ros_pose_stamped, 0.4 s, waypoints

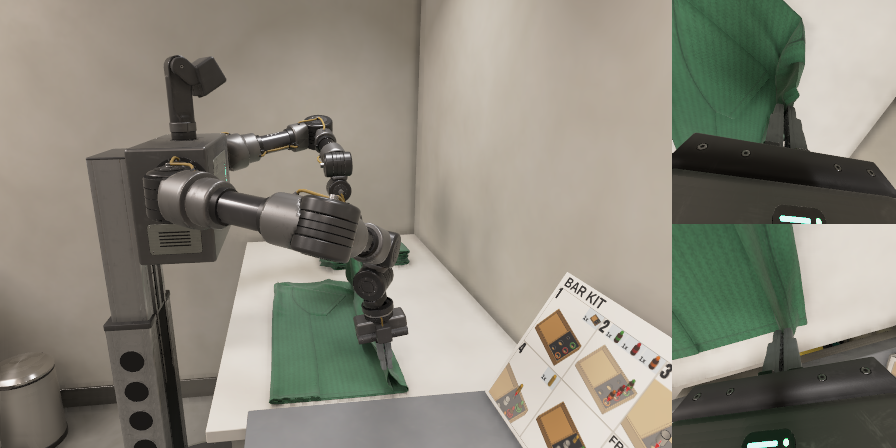R 510 -308 872, 15 1 -99, 99 1 15, 2. L 490 195 966, 15 0 -99, 99 1 15, 4. Base. Camera 314 -1234 1470, 9 96 -27, 100 -10 -2
right_pose: {position: {x: 0.5102, y: -0.3075, z: 0.8724}, orientation: {x: 0.700, y: 0.711, z: 0.053, w: 0.050}}
right_gripper: {position: 0.0021}
left_pose: {position: {x: 0.4903, y: 0.1954, z: 0.9659}, orientation: {x: 0.702, y: 0.708, z: 0.056, w: 0.053}}
left_gripper: {position: 0.0040}
base: {forward: 0.0000, left: 0.0000, turn_left: 0.000}

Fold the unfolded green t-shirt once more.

right_pose: {position: {x: 0.5366, y: -0.3068, z: 0.8687}, orientation: {x: 0.701, y: 0.712, z: 0.031, w: 0.029}}
right_gripper: {position: 0.0000}
left_pose: {position: {x: 0.5443, y: 0.1959, z: 0.9612}, orientation: {x: 0.703, y: 0.709, z: 0.038, w: 0.034}}
left_gripper: {position: 0.0060}
